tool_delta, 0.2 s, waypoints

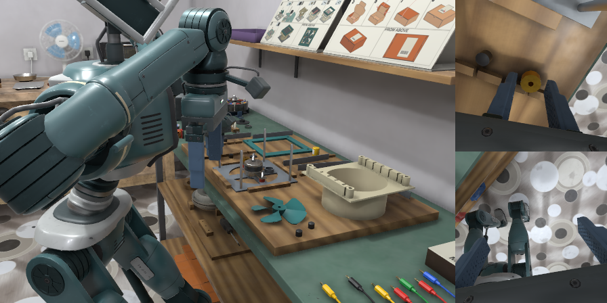R -32 233 606, 0 100 0, -18 0 -98, 110. L -44 478 1379, 0 100 0, -86 0 -51, 35. Base. Camera 1333, 0 33 95, 100 -1 0

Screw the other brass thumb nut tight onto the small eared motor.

R500500501 L500500504500500500500 B500500500
